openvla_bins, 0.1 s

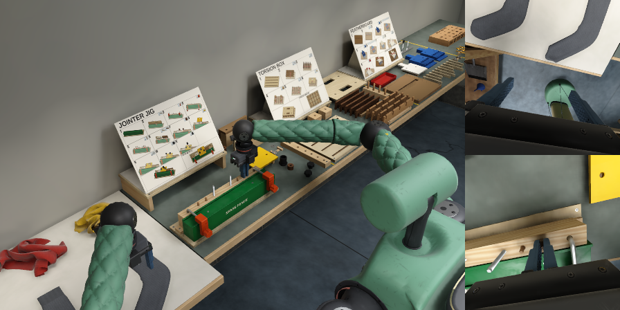R 49 77 1918, 3 82 58, 72 -42 56, 6. L -273 329 1267, 3 82 57, 72 -42 56, 110. Base. Camera 1264, -3 -82 -58

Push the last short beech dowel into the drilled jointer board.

128 128 128 128 129 128 1 128 128 128 128 128 128 255 128 128 128
